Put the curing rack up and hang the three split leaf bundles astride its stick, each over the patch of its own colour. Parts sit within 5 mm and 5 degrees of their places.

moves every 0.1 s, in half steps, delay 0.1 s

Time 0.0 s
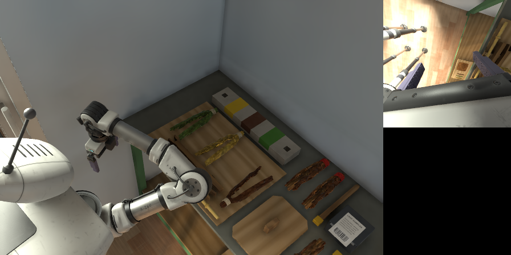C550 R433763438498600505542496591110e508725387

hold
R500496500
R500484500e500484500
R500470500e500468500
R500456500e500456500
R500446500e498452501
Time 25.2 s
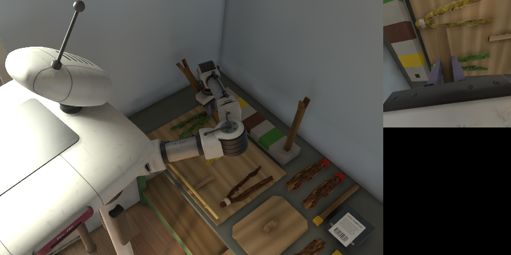C550 R529782510514599504425513435021e535712421

R508486619539494520500e503554533
R506488620539494520500e500556541
R509492621539494520500e496564547
R509498618536494520500e491568550
R516518600531494516500e489560550
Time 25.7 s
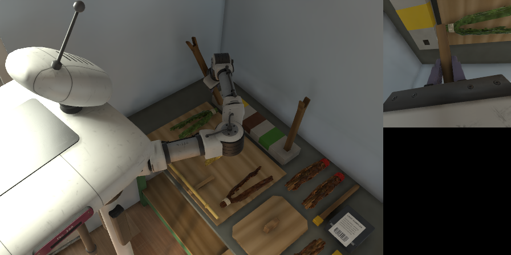C550 R531777544493592539425521437021e535726431

R522536579522496511500
R525542551512498506500
R520538528
R513524510
R504510502
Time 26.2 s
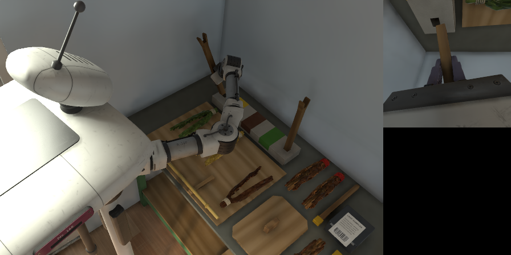C550 R537784561484583553425525438021e532738441

hold
hold
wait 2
R507508509
R515516519
R516522523498502501500
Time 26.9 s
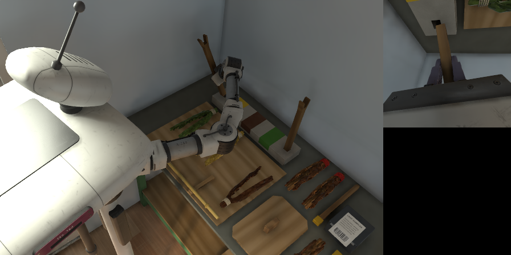C550 R538786562484583553425525438021e532739442

R513520520
R510518513
R504518505
R497514505
R492508509
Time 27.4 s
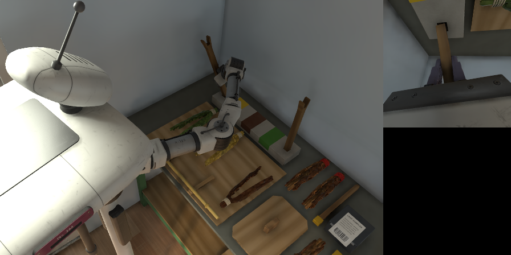C550 R541791566484584553425524439021e529742448

R488508507
R489508499
R499508496504498515500e501512494
R513508497504498530500
R522508498505500535500
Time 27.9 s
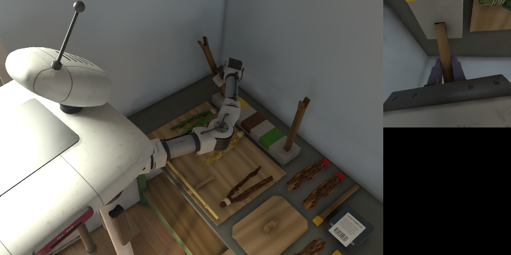C550 R540792566483583553424523439021e529742448

R522512498503500533500
R523518497505500532500
R523526497502500529500
R516532498501500517500
R509528498499500506500
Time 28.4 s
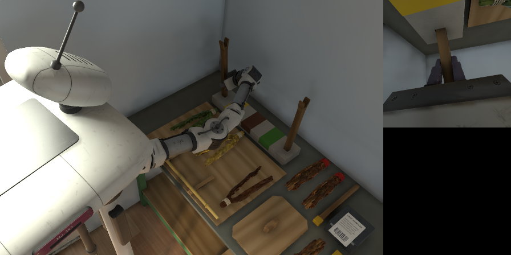C550 R545794566461573556421505439021e524749455

R504522499
R502518499
R502512499
hold
hold
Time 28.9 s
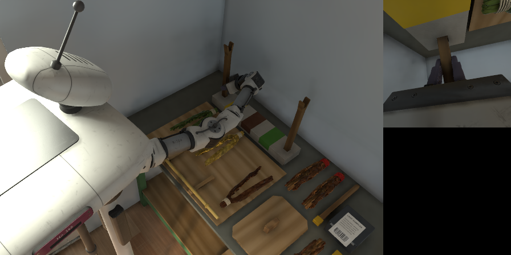C550 R546799565457570557421501439021e522751457

R500504500499500498521
R500498500500500500500
hold
hold
hold
